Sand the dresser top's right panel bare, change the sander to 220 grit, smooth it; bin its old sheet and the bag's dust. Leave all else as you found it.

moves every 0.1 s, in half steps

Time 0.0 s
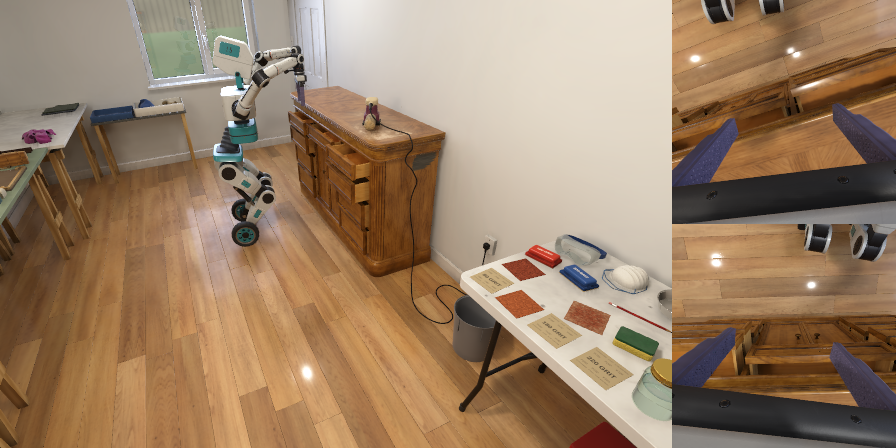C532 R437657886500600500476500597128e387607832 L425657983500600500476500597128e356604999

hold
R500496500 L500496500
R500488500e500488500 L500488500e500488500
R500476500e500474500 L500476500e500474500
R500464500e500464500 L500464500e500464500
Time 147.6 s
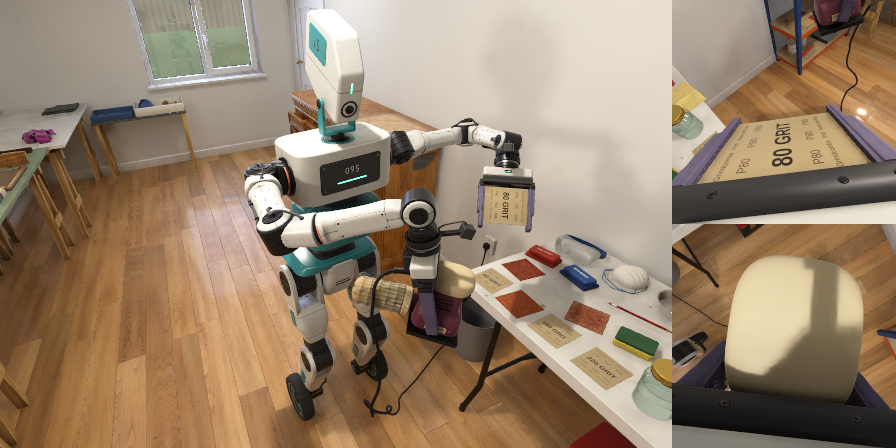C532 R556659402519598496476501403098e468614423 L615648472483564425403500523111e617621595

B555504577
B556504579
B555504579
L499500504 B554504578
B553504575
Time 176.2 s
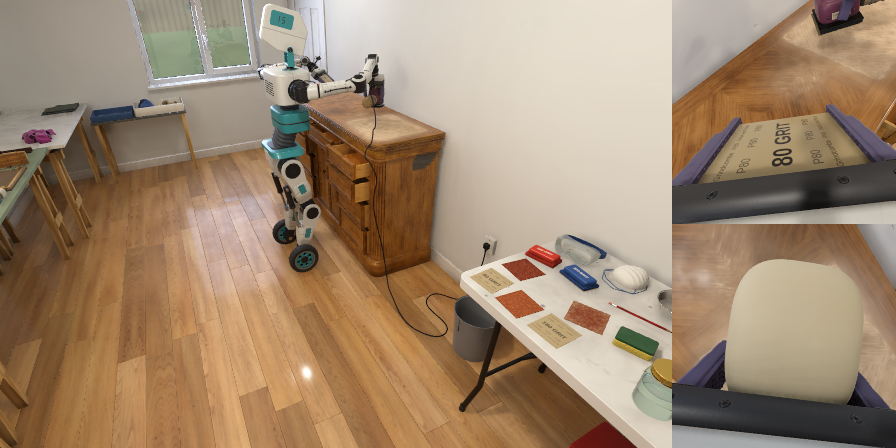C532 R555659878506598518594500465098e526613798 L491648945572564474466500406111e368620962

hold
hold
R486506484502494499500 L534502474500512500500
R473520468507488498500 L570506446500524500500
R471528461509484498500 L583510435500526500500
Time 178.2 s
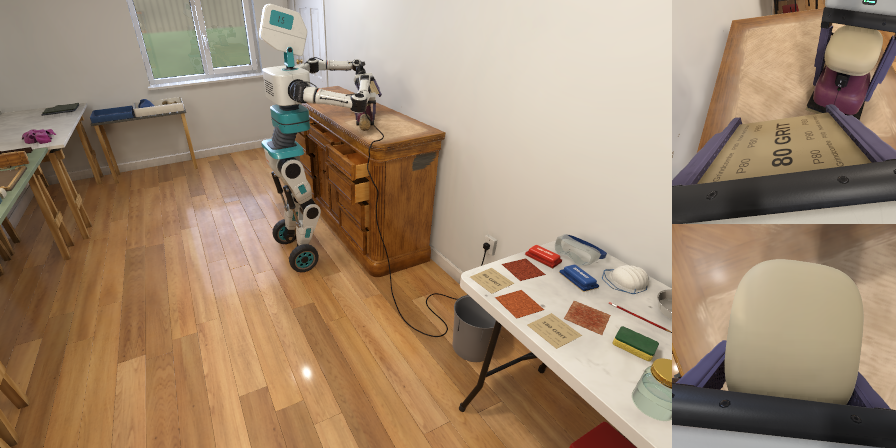C532 R539680860503594535600500492098e525631763 L554655898536564432411500453111e455609944

L500500500
hold
L500500500
hold
L500500500
L500500500
hold
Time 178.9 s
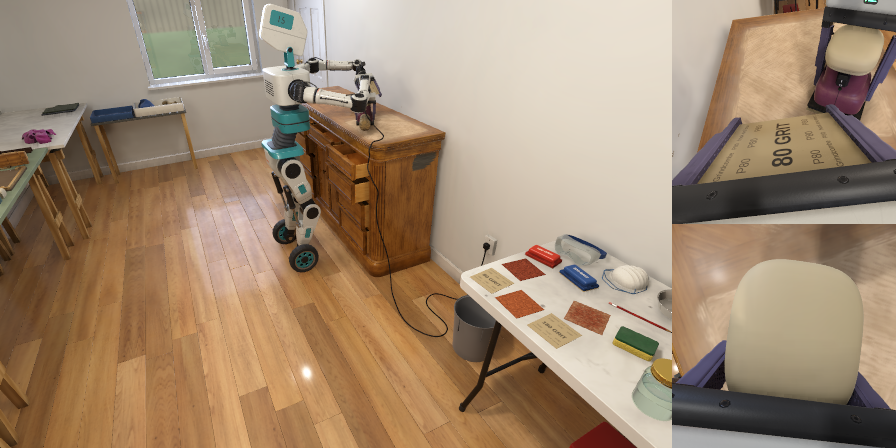C532 R539680860503594535600500492098e525631763 L554655898536564432412500453111e455610944

hold
hold
L498506477
L496514453
L495518447e501492498
L497516450
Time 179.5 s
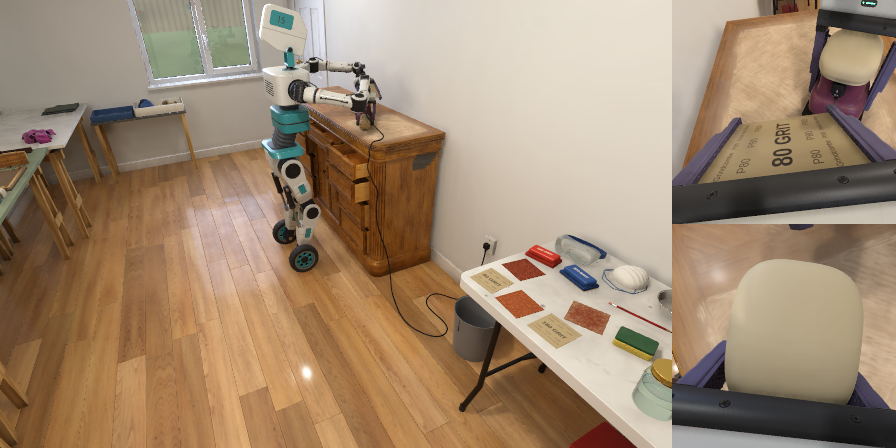C532 R539680860503594535600500492098e525631763 L554658889536564432412500453111e455609944

L497512456
L497508464
L496504474501500498500
L498500483
L499498487
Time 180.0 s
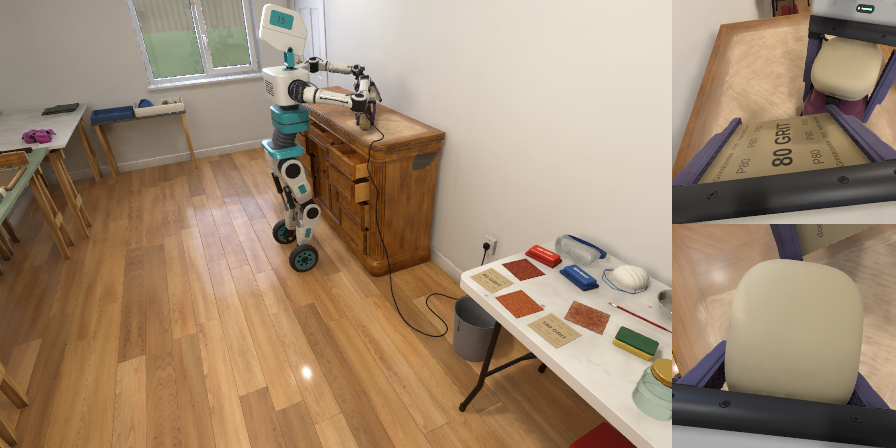C532 R539680859503594535600500492098e525631763 L553660882536564432412501453111e456608943

L498500483
hold
hold
hold
hold
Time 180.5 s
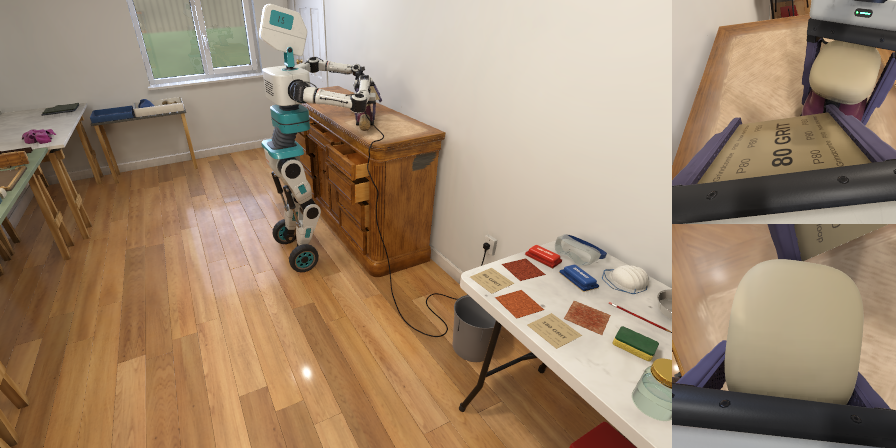C532 R539680859503594535600500492098e525631763 L553660880536564432411501454111e456608943

L502490538
L502476579500500500500
L495464598493498496500
R499498504502502501500 L486462593484496492500
R493498504502520501500 L479458589474496487500
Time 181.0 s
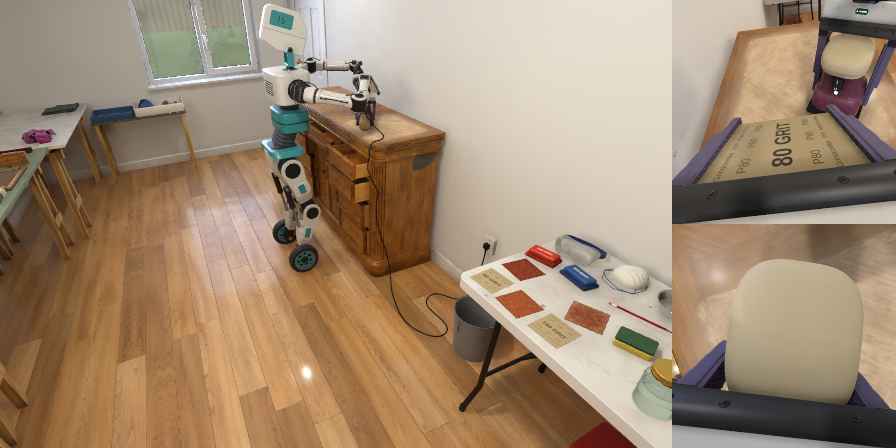C532 R539680859504594535599500489098e525631763 L551652901540557428413501452111e450610948

R487498509502540501500 L471456586469494484500
R483500510502548501500 L466454584466494481500e439536544
R483500508502550501500 L467456580468494481500e450532534
R483500508502550501500 L481472549480496489500
R484500506502550501500 L494490515
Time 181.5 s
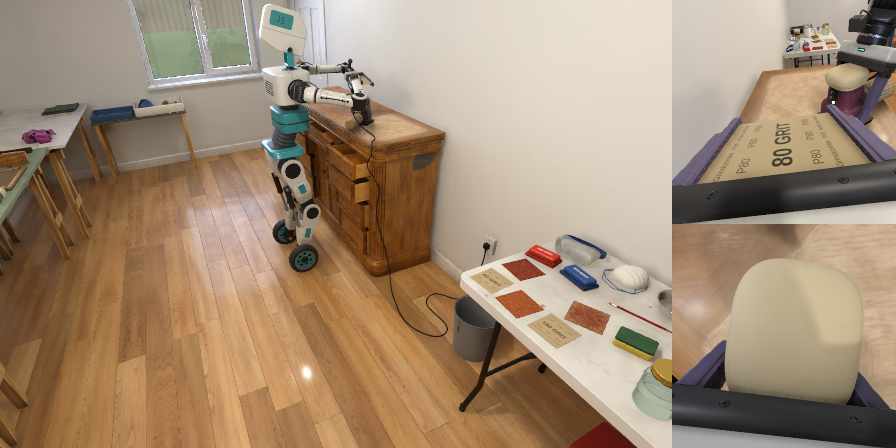C532 R535680862519594530583500445098e526631767 L544642920550531419415500447111e437619958

R481500508502548501500 L501500498
R477502508500544500500
R473502509499542502500
R473502507501542502500
R473504507502542501500
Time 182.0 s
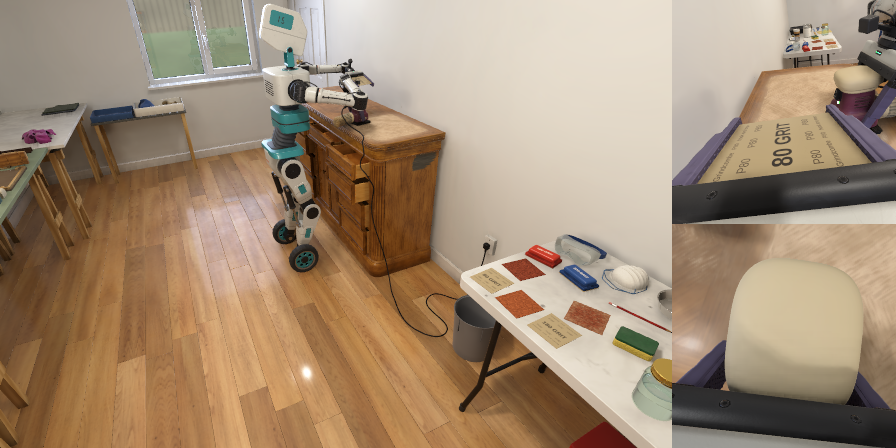C532 R528680864530593519553500415098e527632778 L544642920550532419415500447111e437619958

R473504509500540500500
R482504506499524502500
R493504502501508502500
hold
hold
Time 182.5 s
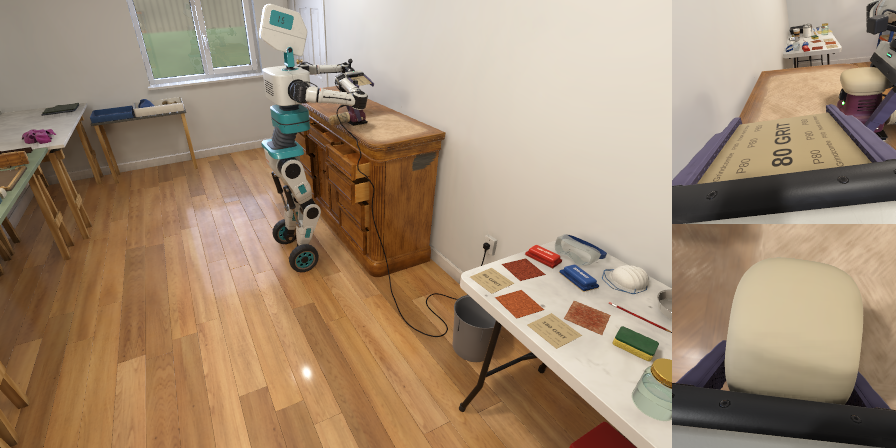C532 R525680865533593515540500408098e527632785 L544642919550532419415500447111e437619958

hold
hold
R496510499499502502500
R496516501499504504500
R509522506
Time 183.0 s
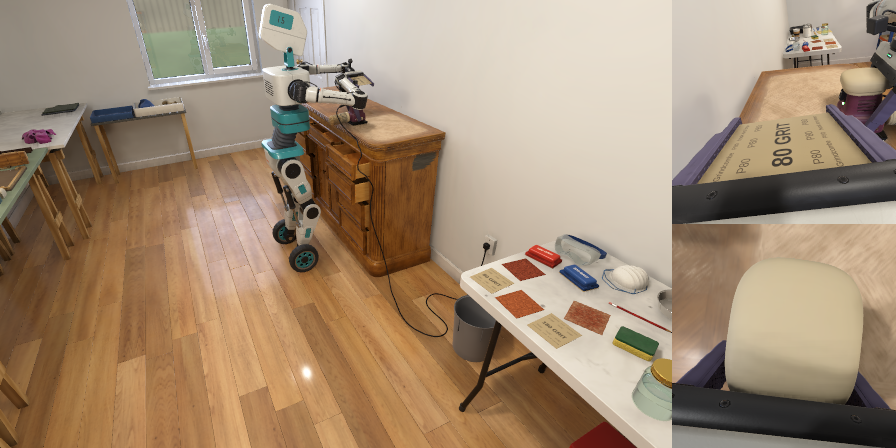C532 R525680865533593514539500408098e527632786 L544642919550532419415500447111e437619958

R526526511
R542530513
R550532513
R550534513
R550534513
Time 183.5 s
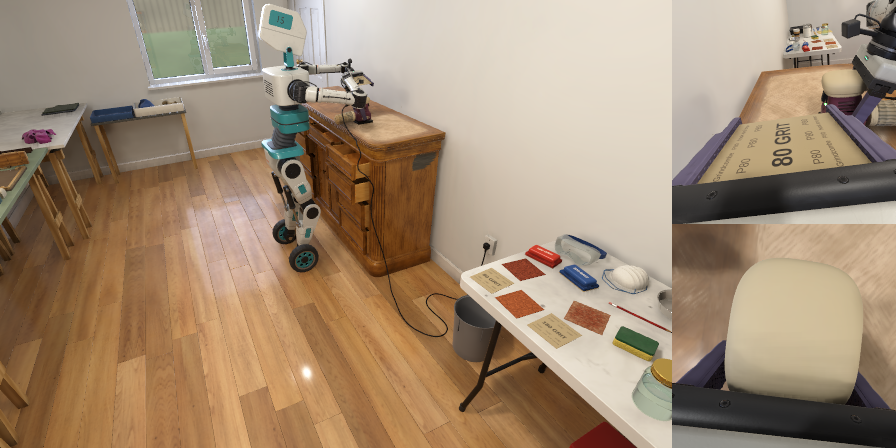C532 R535680869533593514539500408098e527632787 L544641919550532419415501447111e437619958

R548534513
R548536513
R548536515
R546536514
R546538514
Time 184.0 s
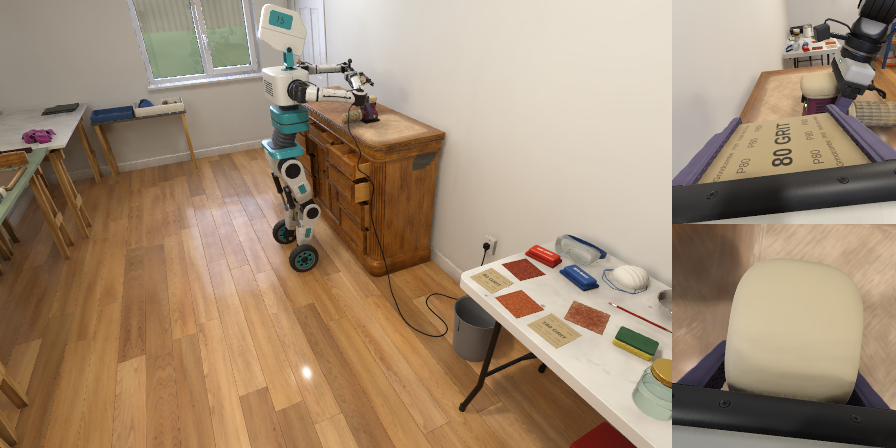C532 R547680874533593514539500408098e527630790 L544641919550532419415501447111e437619958

R548538515
R548538515
R548540515
R546540514
R546540514
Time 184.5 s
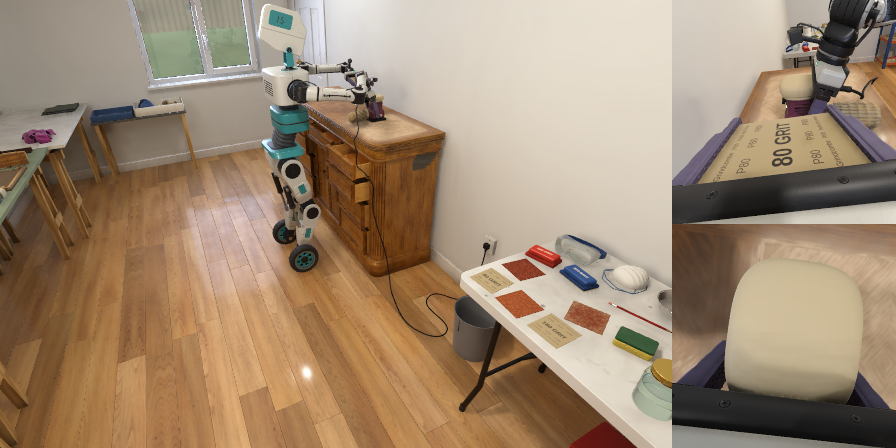C532 R558680879533593514539501408098e526629796 L544641919550532419415501447111e437619958

R548542515
R548542515
R546542514
R548542515
R549544517
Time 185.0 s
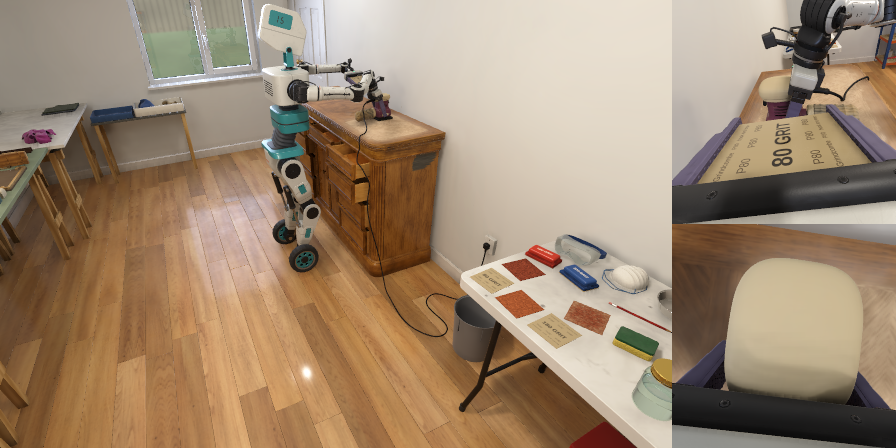C532 R569680884533593514539501408098e524627803 L544641919550532420415501447111e437619958

R549544519
R551544520
R549544519
R538544512
R524546504
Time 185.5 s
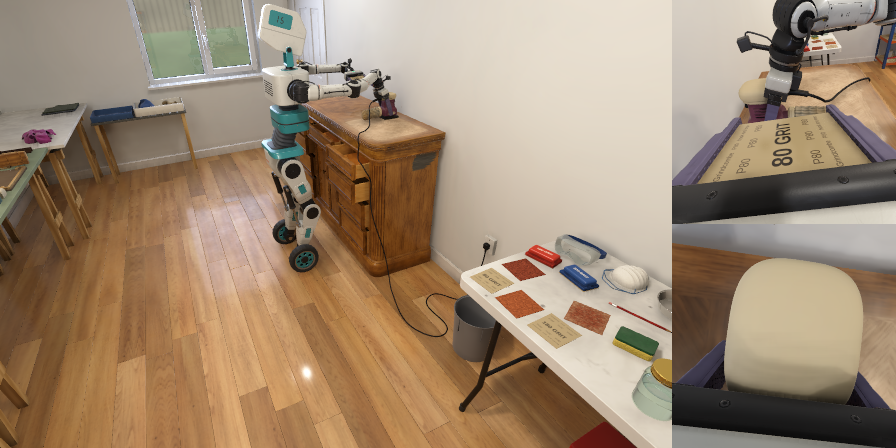C532 R579680890532593514539501408098e520624815 L544641919550532419415501447111e437619958

R518546501
R516546500
hold
hold
hold
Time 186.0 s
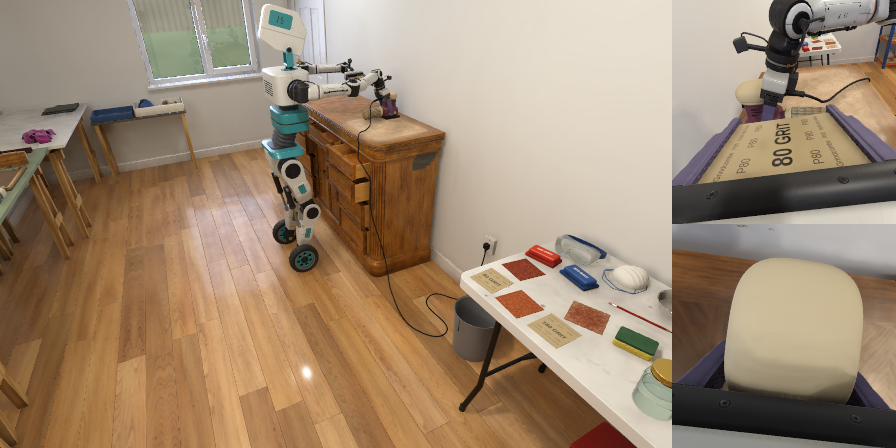C532 R580680890533593514539501408098e519623817 L544641919550531419415501447111e437619958

hold
hold
R506544491
R507544481
R511544466
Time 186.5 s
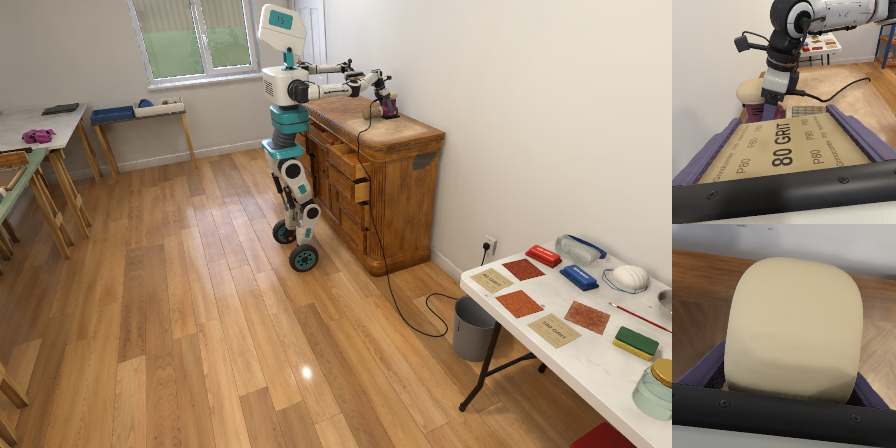C532 R580680889533593515539501408098e520624816 L544641920550531419415500447111e437619958

R517544451
R521544443
R524544440
R524546440
R523546442
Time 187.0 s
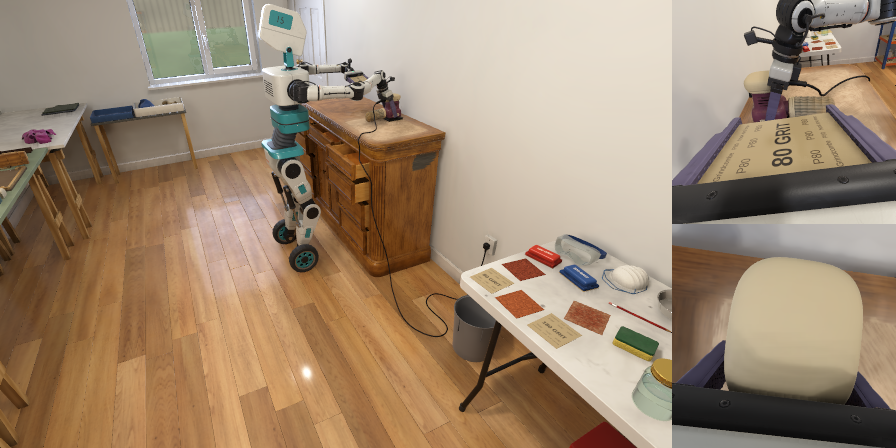C532 R584680878533593515539501408098e524625805 L544641919550531419415501447111e437619958

R523546442
R525546443
R525546445
R525546445
R525546445
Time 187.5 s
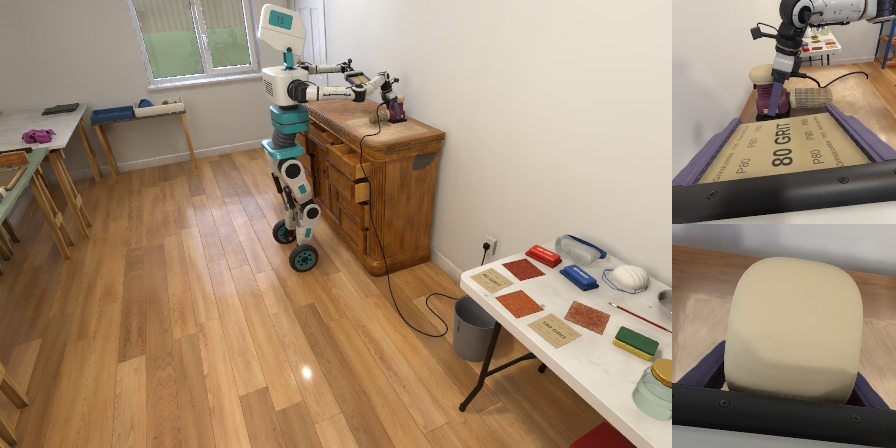C532 R589680866533593515539501408098e527626795 L544641920550531419415501447111e437619958

R525548445
R525548445
R523548442
R523548442
R523548444
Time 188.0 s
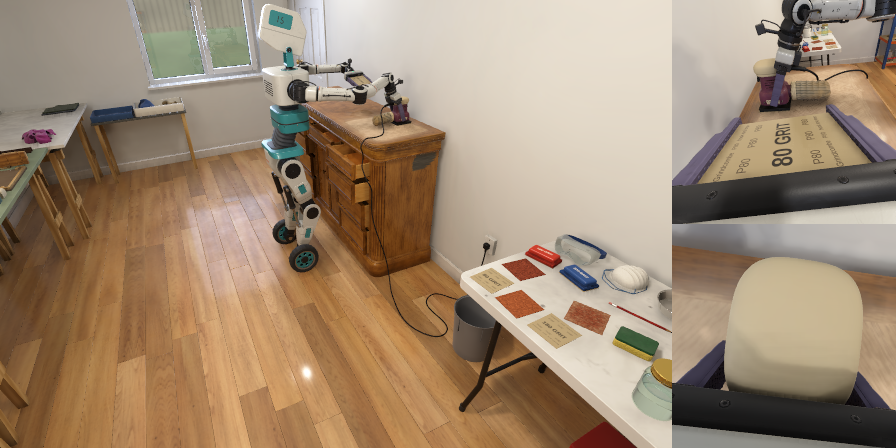C532 R594680855533593515539501408098e527626786 L544641920550531419415501447111e437619958

R525548445
R523548442
R524550440
R523550442
R523550442
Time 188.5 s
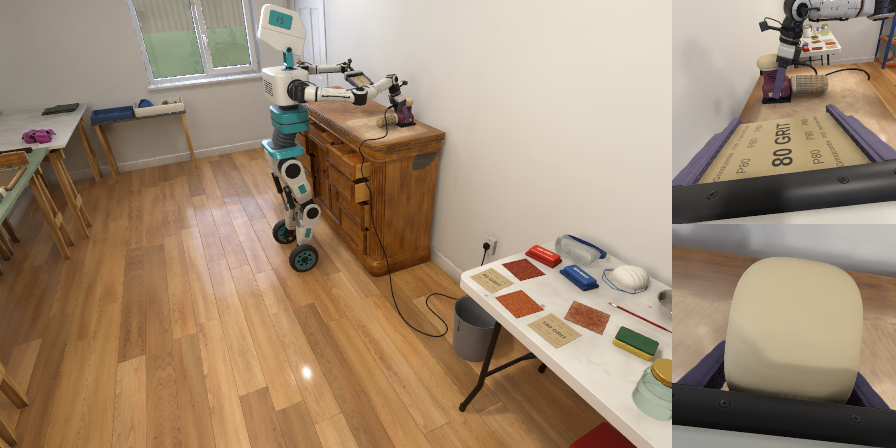C532 R599680844533593515539501408098e528627779 L544641920550531419415501447111e437619958

R523548442
R524550440
R524550440
R522550442
R522550442
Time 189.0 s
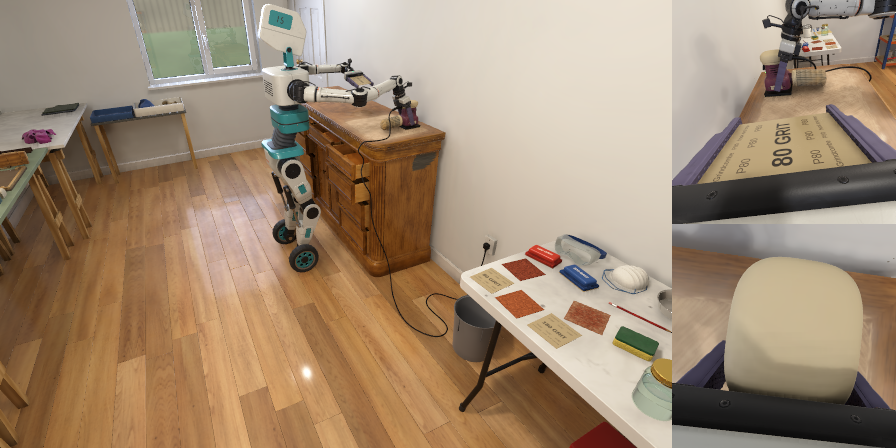C532 R604680833533593515539501408098e527626773 L544641920550531419415501447111e437619958

R524550440
R524550440
R526550439
R528550439
R529550437
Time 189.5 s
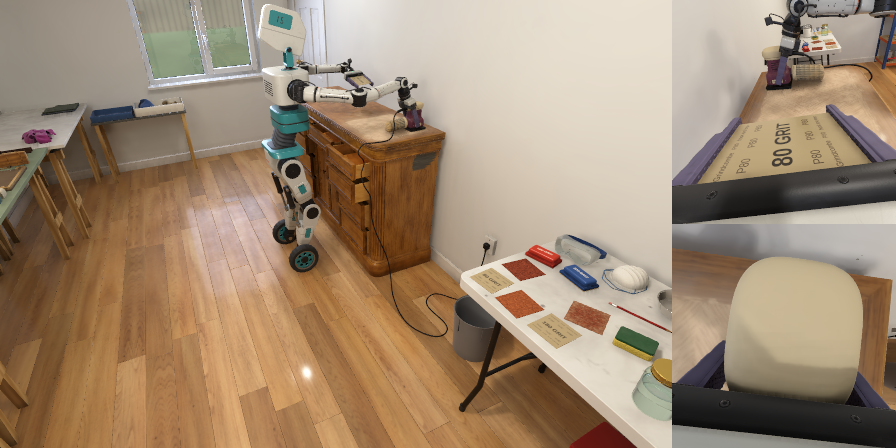C532 R610680821533593515539501408098e527626770 L543641920550531419415501447111e437619958

R525550443
R518550455
R511550468
R507548473
R510548471
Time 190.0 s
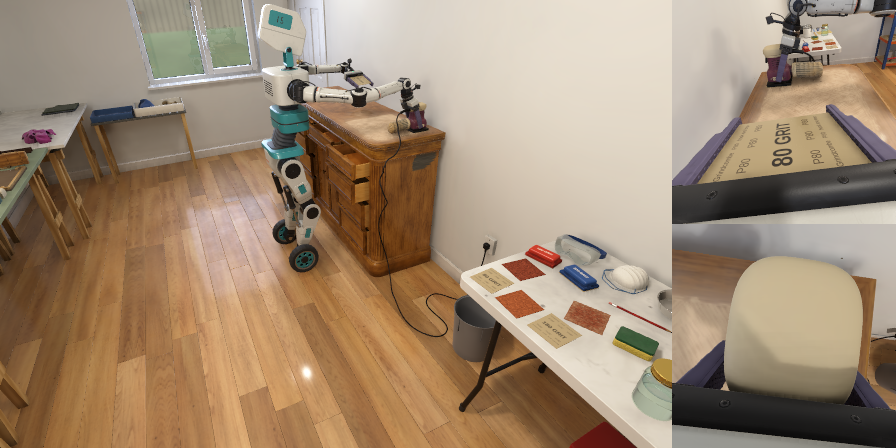C532 R613680817533593515539501408098e527626769 L543641920550531419415501447111e437619958

hold
hold
hold
hold
R507550475
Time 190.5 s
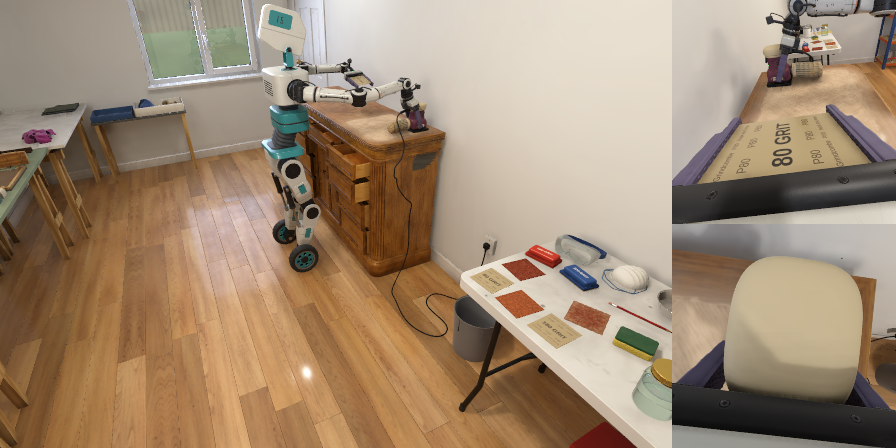C532 R613680817533593515539501408098e527626769 L543641920550531419415501447111e437619958

R502550476
R491550473
R476550467
R460550463
R456550462
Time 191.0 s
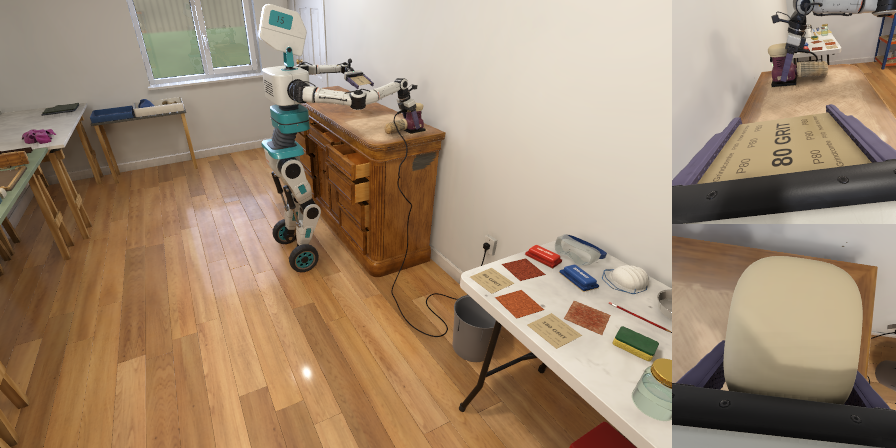C532 R607680814533593515539501408098e525627761 L544641920550531419415500447111e437619958

R454550463
R453550465
R453550465
R455550466
R455548466
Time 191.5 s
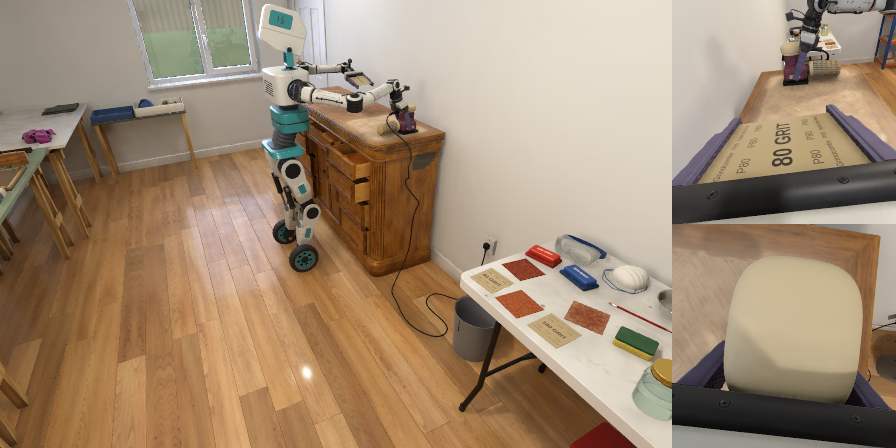C532 R595680809533593515539501408098e520628748 L544641920550531419415500447111e437619958

R455548466
R457548466
R457548466
R455548466
R455548466
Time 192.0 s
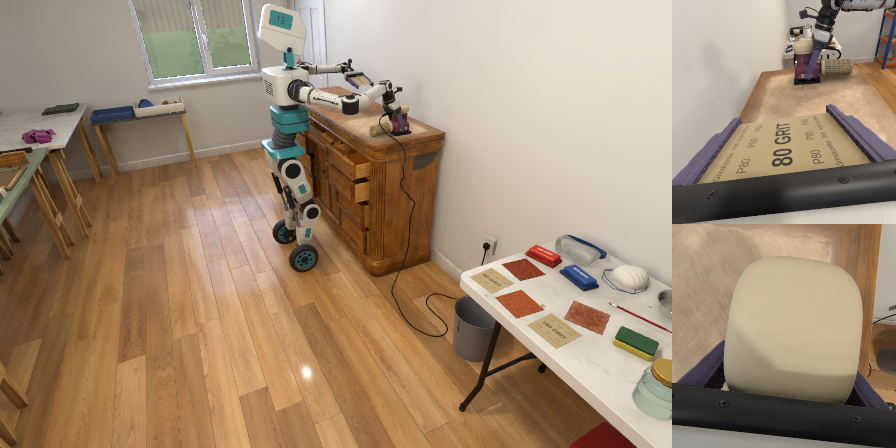C532 R584680804534593515539501408098e514628738 L544641920550531419415500447111e437619958

R455548466
R455548466
R453546465
R453546465
R455546466
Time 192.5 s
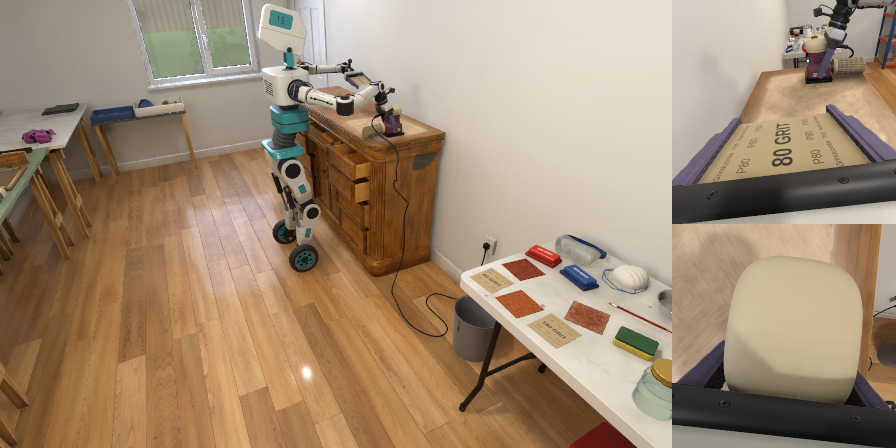C532 R573680799534593515539501408098e508626729 L544642920550531419415500447111e437619958

R455544466
R454544463
R452544461
R451544458
R452542456
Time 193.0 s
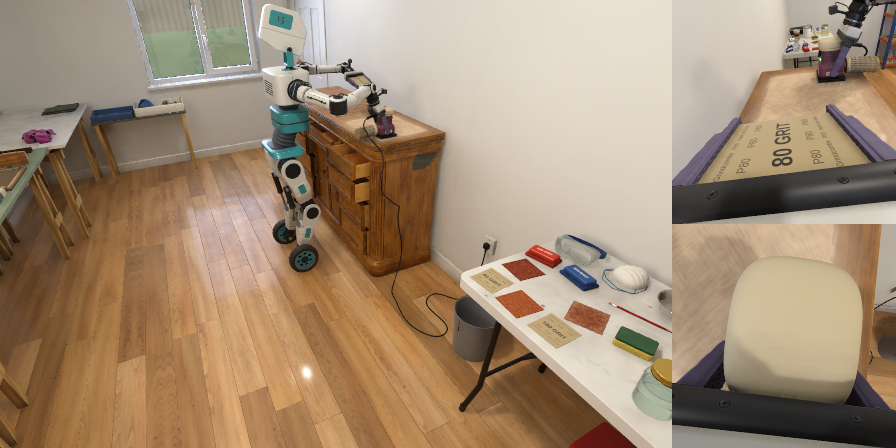C532 R562680794534593515539501408098e499624721 L544642920550531419415500447111e437619958

R461542459
R476542465
R487542470
R489542472
hold
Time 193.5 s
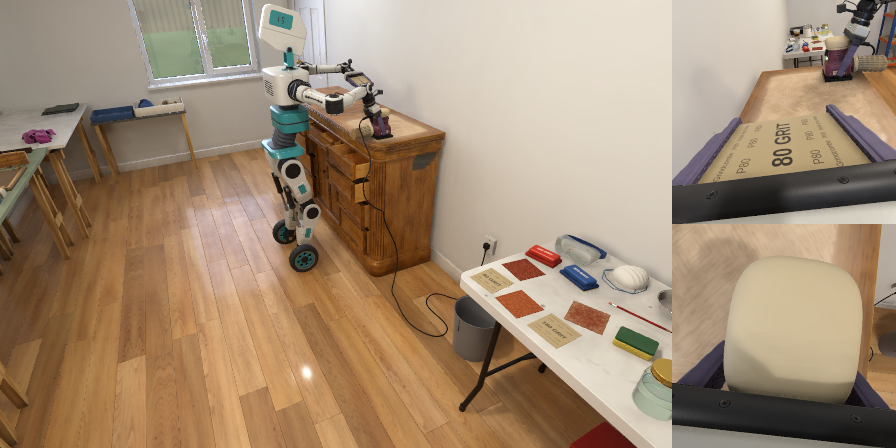C532 R557680792534593516539501408098e495622718 L544642920550531419415500447111e437619958

R494542474
hold
hold
hold
hold
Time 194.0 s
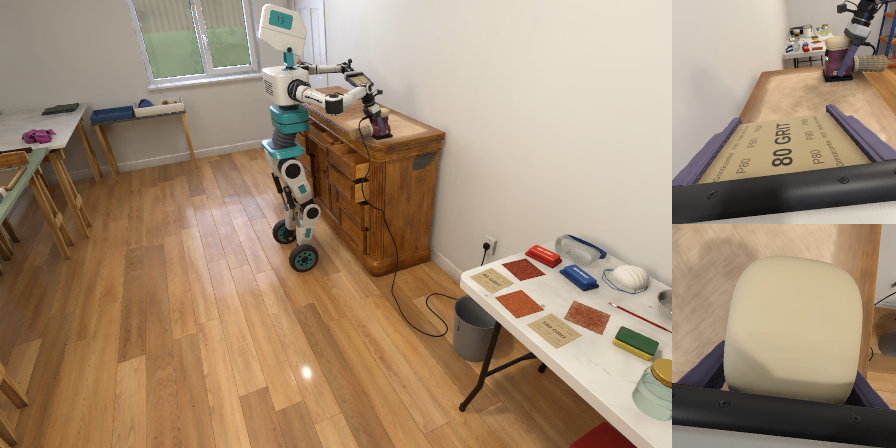C532 R557680792534593516539501408098e494622717 L544642920550531419415500447111e437619958

R498540477
R499540479
R499540489
R493540504
R486538523
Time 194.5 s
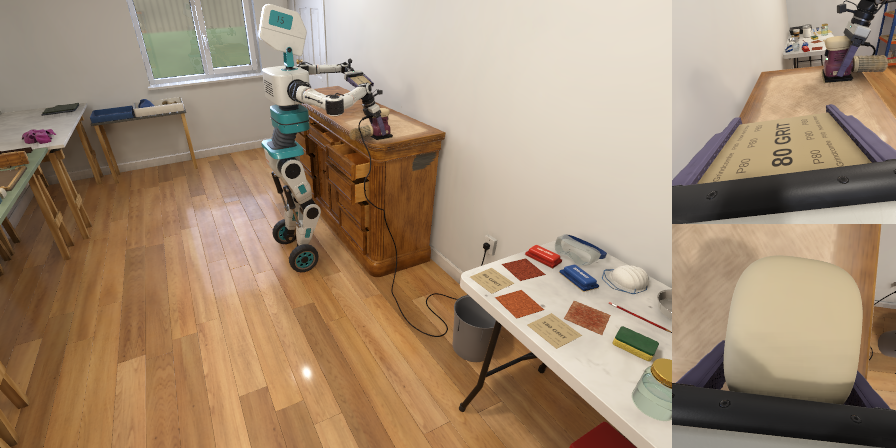C532 R556680793534593515539501408098e495622718 L544641919550531419415500447111e437619958

R481538542
R479538548
R477538548
R476538543
R476536543
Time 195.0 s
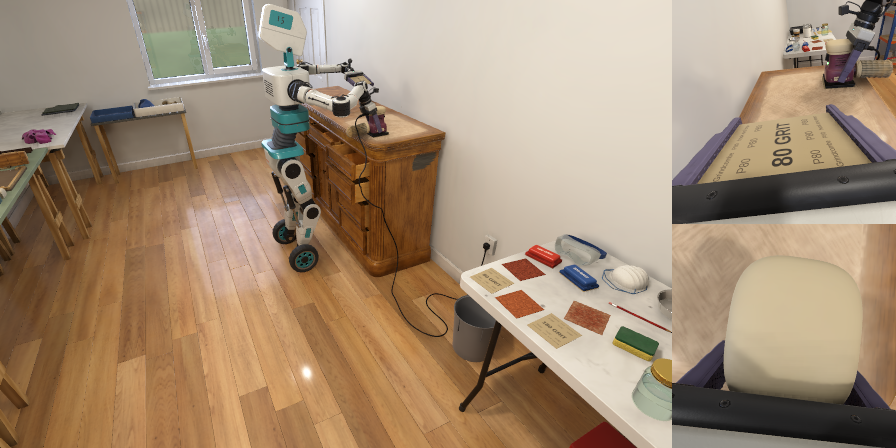C532 R552680805534593515538501407098e503625724 L544641919550531419415500447111e437619958

R476536543
R475536541
R475536541
R475536541
R477536541
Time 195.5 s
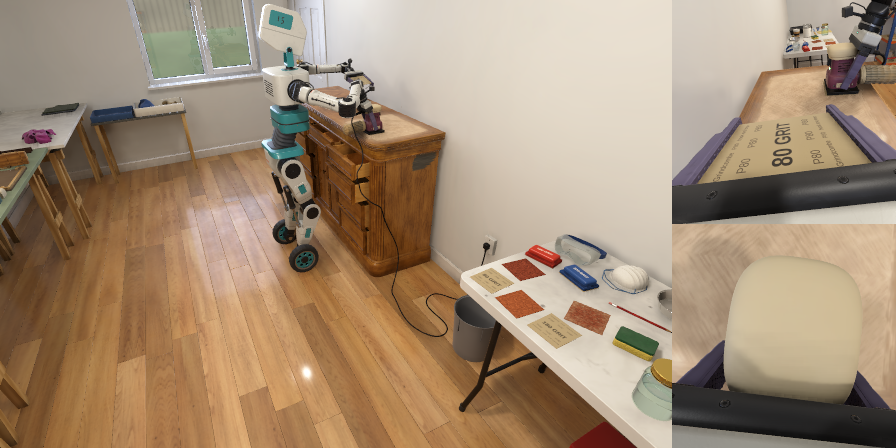C532 R547680817534593515538501407098e510629733 L544641919550532419415500447111e437619958

R477536541
R477536541
R475536541
R475536541
R475536541
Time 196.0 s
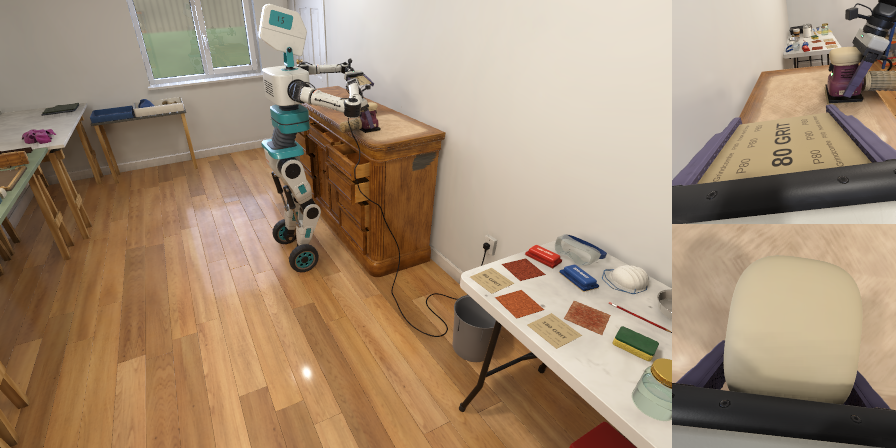C532 R542680828534593515538501407098e517632743 L544641919550532419415500447111e437619958

R477536541
R477536541
R477536541
R477536541
R477536541
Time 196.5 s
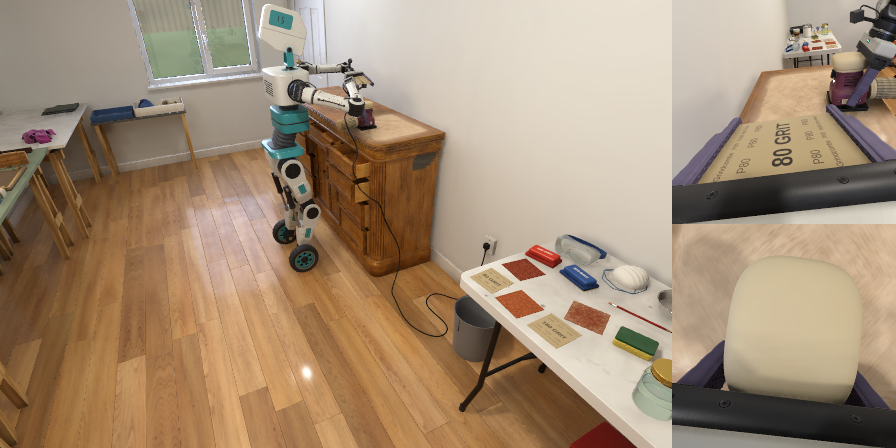C532 R537680839534593515538501407098e522634755 L544641919550532419415500447111e437619958

R477536541
R477536541
R477536541
R477536541
R475536541
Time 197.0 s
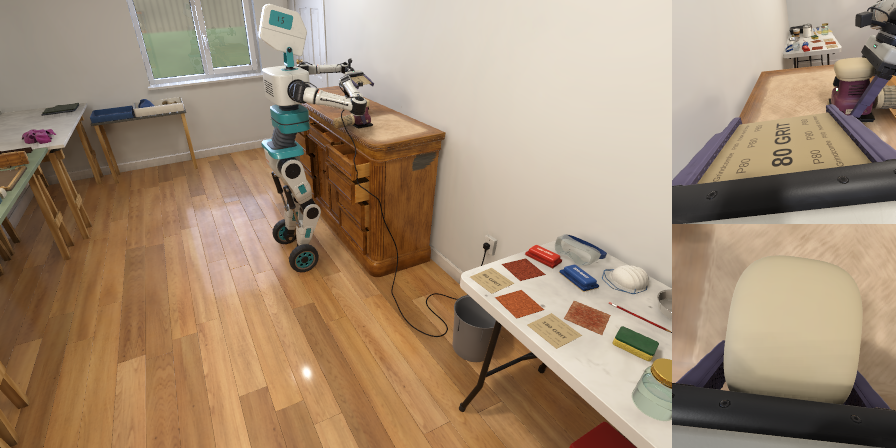C532 R532680850534593515538501407098e525636768 L544641919550532419415500447111e437619958

R475536541
R472536544
R470536544
R470536544
R474536537
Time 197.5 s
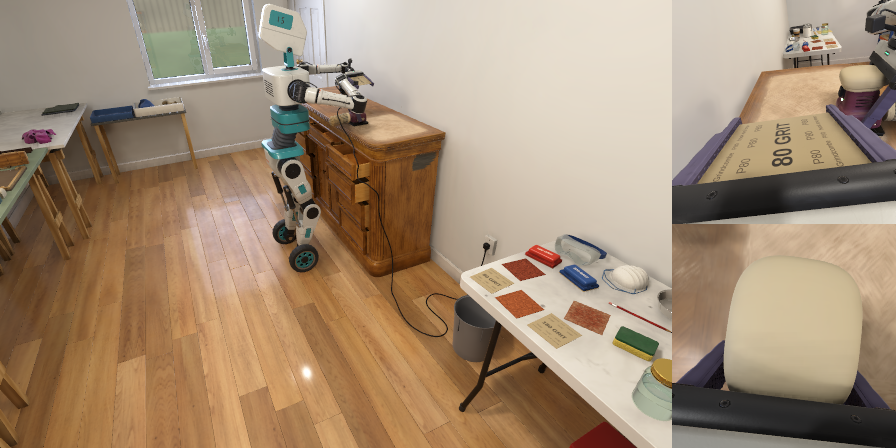C532 R526680862534593515538501408098e526637782 L544641919550532419415500447111e437619958

R481536524
R488536513
R491536510
R494536507
R495536505
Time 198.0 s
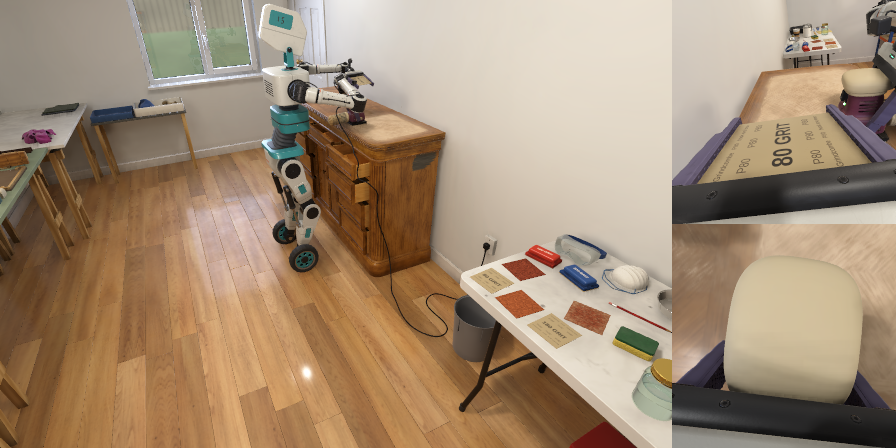C532 R524680865534593515539501408098e526637787 L544641919550532419415500447111e437619958

hold
hold
hold
R498536501
R502536501
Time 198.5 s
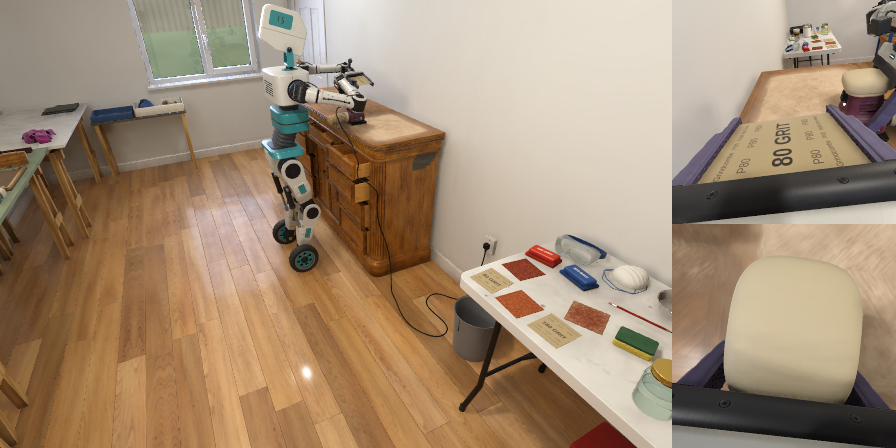C532 R524680865534593515539501408098e526637787 L544641919550532419415500447111e437619958

R512534501
R527534507
R541536511
R547536510
R551536511
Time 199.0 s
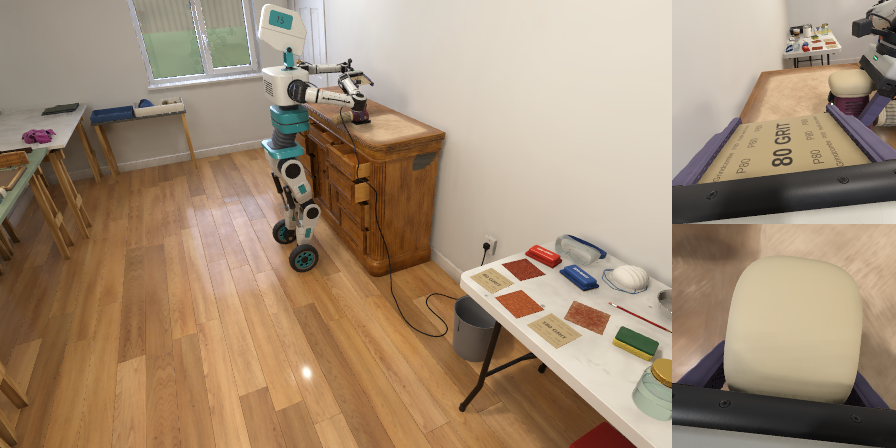C532 R532680868534593515539501408098e526636787 L544641919550532419415501447111e437619958

R551536511
R548538513
R546538512
R546538514
R546540514
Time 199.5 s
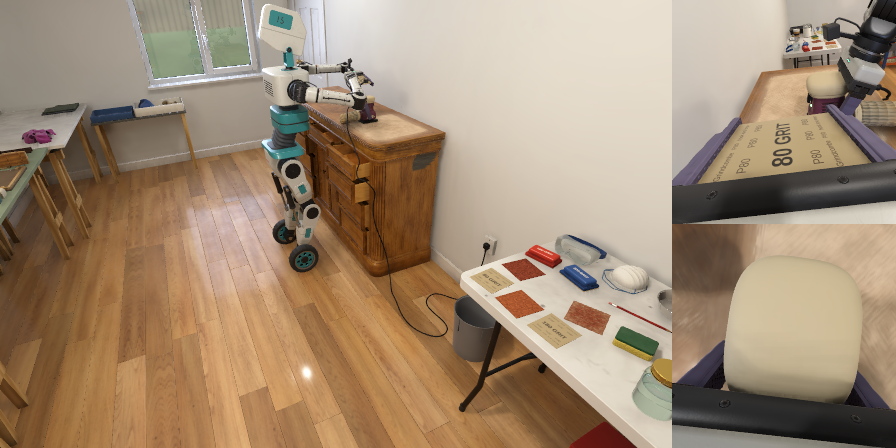C532 R543680873534593515539501408098e526634789 L544641919550532420415501447111e437619958

R546540514
R548540515
R547542517
R546542514
R546542514
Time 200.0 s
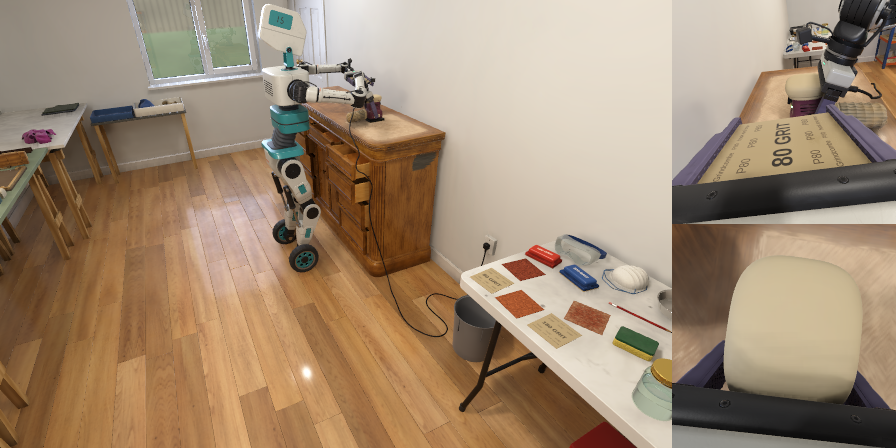C532 R554680878534593515539501408098e526633794 L544641919550532420415501447111e437619958

R546542512
R546544512
R546544512
R546544512
R546544512
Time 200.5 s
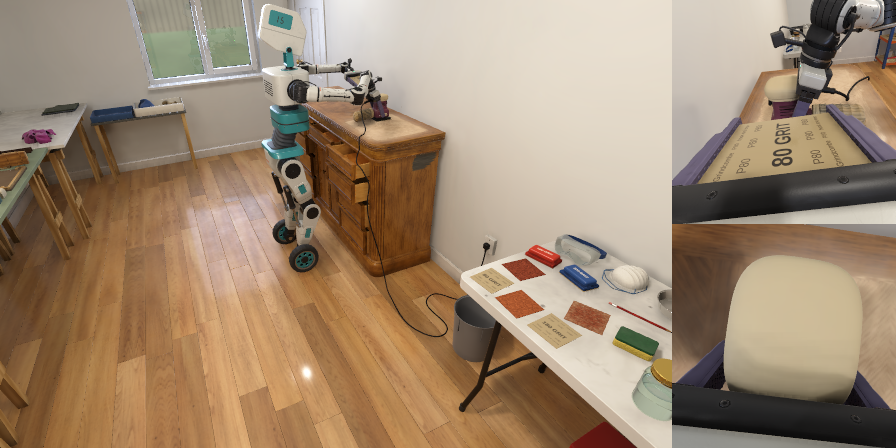C532 R566680883534593515539501408098e525631800 L544641919550532420415501447111e437619958

R546546514
R547546517
R549546519
R549546519
R542546513
